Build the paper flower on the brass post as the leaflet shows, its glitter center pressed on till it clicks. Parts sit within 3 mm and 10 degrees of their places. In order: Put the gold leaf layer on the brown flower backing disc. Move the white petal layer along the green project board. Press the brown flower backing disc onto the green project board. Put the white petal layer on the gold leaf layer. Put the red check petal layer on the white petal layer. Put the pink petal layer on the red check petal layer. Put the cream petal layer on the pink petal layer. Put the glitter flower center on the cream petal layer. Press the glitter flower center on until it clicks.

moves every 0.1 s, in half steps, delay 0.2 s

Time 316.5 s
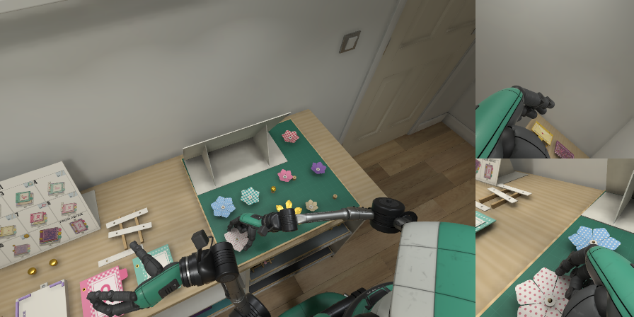C554 R498738337455580461434499575051t515501624i515591625m506543574r490540566l479539559e620707344 L437642285408514537539516590096t515512623i521394624m504394625r487393622l472396602e507721273

Rm500500498l501500499
Rt500504500
Rr500500499l500501499
R500492500
R503482500
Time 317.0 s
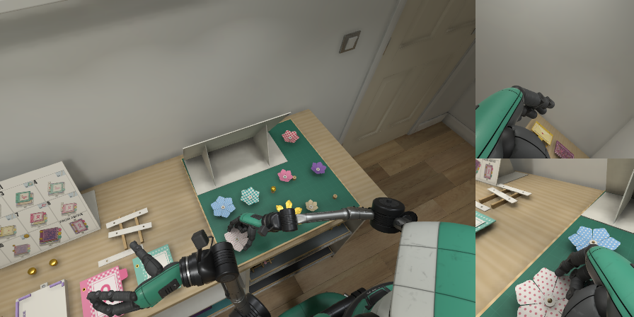C554 R498738337455580461434499575050t515502624i515591626m506543571r490540563l479539557e620707344 L437642285408514537539516590096t515512623i521394624m504394625r487393622l472396602e507721273

R504478502
R509480506502498499500
R525478516502496499500
R546474531502494499500
R568476547503490498500
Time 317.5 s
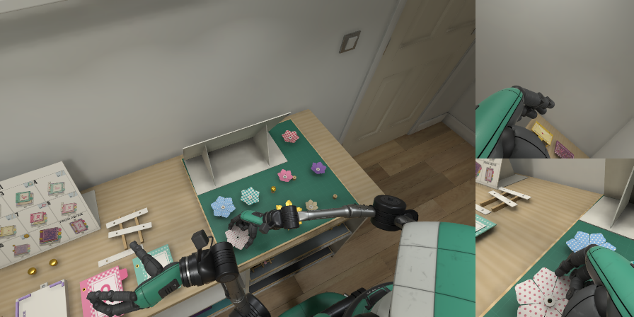C554 R501733338456581461433499574050t515502624i515591626m506543571r490540562l478540557e622705347 L437642285408514537539516590096t515512623i521394624m504394625r487393622l472396602e507721273

R582480556505488496500
R592484559505488496500e585480523
R593488560503488498500
R594490562502488496500
R595490563502488496500
